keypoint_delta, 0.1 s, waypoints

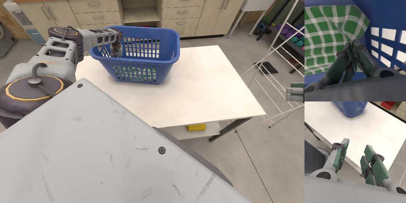R 536 364 271, -49 68 55, 81 13 57, 40. L -283 660 794, -19 98 6, -98 -19 -3, 5. Camera 748, 0 85 53, 100 0 0

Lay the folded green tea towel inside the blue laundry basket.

R501500499 L493507500502501502492499502
